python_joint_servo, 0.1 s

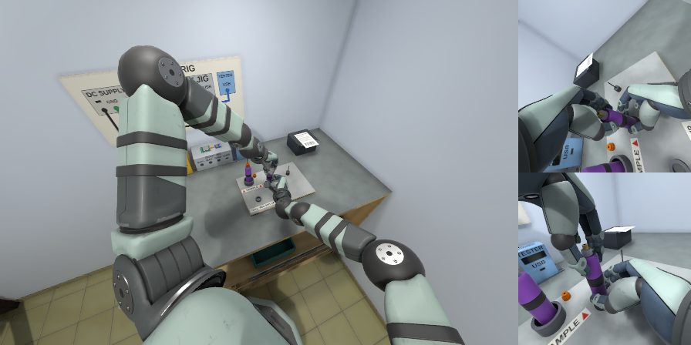R joints 83 -21 59 61 7 36 9, 512 316 43, 10 86 -50, 99 -12 0, 17, tips 13 25 104, 21 53 105, 5 55 105, -8 36 47. L joints 147 30 -2 115 7 7 -28, 512 319 99, -1 0 -100, -100 1 1, 18, tips 13 -25 104, 20 -55 105, 5 -55 105, -9 -34 53. Torso joints 679. Base. Head 39 47. Camera 115 53 612, 53 42 -74, 63 -78 0
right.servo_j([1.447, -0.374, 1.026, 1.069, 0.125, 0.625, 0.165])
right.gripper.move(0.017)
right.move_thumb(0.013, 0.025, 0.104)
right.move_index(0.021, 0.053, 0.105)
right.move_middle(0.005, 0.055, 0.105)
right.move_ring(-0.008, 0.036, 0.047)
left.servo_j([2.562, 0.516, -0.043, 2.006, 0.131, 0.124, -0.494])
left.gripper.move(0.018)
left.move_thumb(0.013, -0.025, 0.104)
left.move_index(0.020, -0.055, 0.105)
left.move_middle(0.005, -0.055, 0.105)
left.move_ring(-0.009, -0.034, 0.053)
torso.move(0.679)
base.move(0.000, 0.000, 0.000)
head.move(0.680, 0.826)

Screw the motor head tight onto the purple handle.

right.servo_j([1.443, -0.375, 1.022, 1.065, 0.121, 0.622, 0.164])
right.gripper.move(0.002)
right.move_thumb(0.015, 0.052, 0.092)
right.move_index(0.018, 0.037, 0.098)
right.move_middle(0.005, 0.042, 0.100)
left.servo_j([2.536, 0.616, -0.119, 1.858, -0.134, -0.194, -1.009])
left.gripper.move(0.003)
left.move_thumb(0.013, -0.037, 0.101)
left.move_index(0.019, -0.050, 0.103)
left.move_middle(0.005, -0.050, 0.103)
left.move_ring(-0.009, -0.034, 0.052)
head.move(0.678, 0.827)
